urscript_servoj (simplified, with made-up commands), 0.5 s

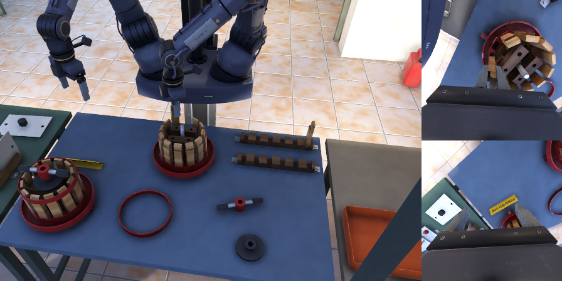R joints -12 4 -35 112 -19 58 21, 343 -372 248, 0 0 -100, 56 83 0, 100. L joints -25 44 23 111 -40 51 10, 331 -44 164, 0 1 -100, 91 41 0, 15. Torso joints 570. Base. Camera 1242 119 931, -71 -3 -70, -5 100 0
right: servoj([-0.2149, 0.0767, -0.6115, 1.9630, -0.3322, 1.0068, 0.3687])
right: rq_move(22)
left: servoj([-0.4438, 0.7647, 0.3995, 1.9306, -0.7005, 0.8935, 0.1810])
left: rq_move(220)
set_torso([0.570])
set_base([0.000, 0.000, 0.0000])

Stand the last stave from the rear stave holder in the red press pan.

right: servoj([-0.2157, 0.0747, -0.6110, 1.9620, -0.3328, 1.0100, 0.3693])
left: servoj([-0.4323, 0.8093, 0.3936, 1.9454, -0.7577, 0.8497, 0.2255])
left: rq_move(255)
set_torso([0.569])
